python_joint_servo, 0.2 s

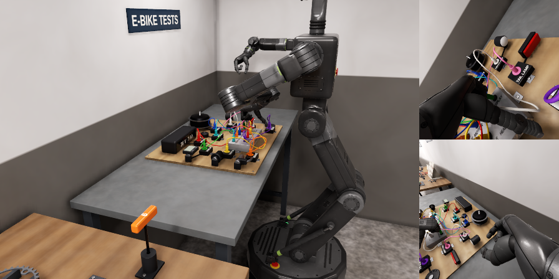R joints 86 78 -86 79 136 -73 -25, 429 -401 1114, -29 50 -82, 86 50 0, 12, tips 15 28 124, 15 66 125, 6 43 74, -10 40 66, -21 39 59. L joints 60 6 -105 115 16 -101 89, 302 -62 891, 12 17 -98, -95 31 -6, 53, tips 78 27 97, 20 -41 64, 6 -41 64, -10 -37 59, -21 -37 54. Torso joints 387. Base. Camera -111 1498 1421, 35 -87 -35, -93 -36 -2
right.servo_j([1.505, 1.363, -1.496, 1.370, 2.372, -1.274, -0.440])
right.gripper.move(0.012)
right.move_thumb(0.015, 0.028, 0.124)
right.move_index(0.015, 0.066, 0.125)
right.move_middle(0.006, 0.043, 0.074)
right.move_ring(-0.010, 0.040, 0.066)
right.move_little(-0.021, 0.039, 0.059)
left.servo_j([1.047, 0.100, -1.831, 2.011, 0.271, -1.769, 1.554])
left.gripper.move(0.053)
left.move_thumb(0.078, 0.027, 0.097)
left.move_index(0.020, -0.041, 0.064)
left.move_middle(0.006, -0.041, 0.064)
left.move_ring(-0.010, -0.037, 0.059)
left.move_little(-0.021, -0.037, 0.054)
torso.move(0.387)
base.move(0.000, 0.000, 0.000)

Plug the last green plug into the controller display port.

right.move_thumb(0.015, 0.027, 0.124)
right.move_index(0.015, 0.067, 0.125)
right.move_little(-0.021, 0.040, 0.059)
left.servo_j([1.042, 0.097, -1.833, 2.005, 0.273, -1.768, 1.554])
left.move_thumb(0.078, 0.027, 0.096)
left.move_middle(0.005, -0.041, 0.064)
left.move_little(-0.021, -0.038, 0.055)
